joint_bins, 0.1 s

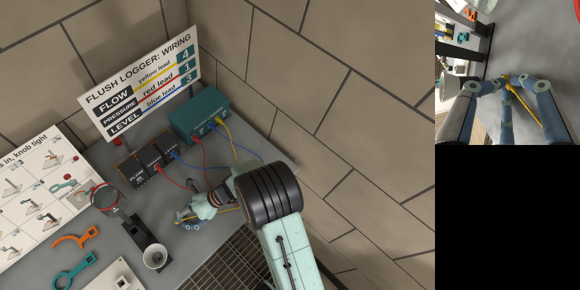R joints 25 41 114 79 55 22, 463 -22 17, 34 69 -64, -30 -57 -77, 10, tips 0 -11 144, 14 5 145, -13 5 145. Torso joints 280. Base. Camera 200 61 995, 34 -33 -88, -72 -70 -1

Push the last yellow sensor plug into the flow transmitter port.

128 128 128 128 128 128 0 128 128 128 128 128 128 128 128 128 128 128 128 128
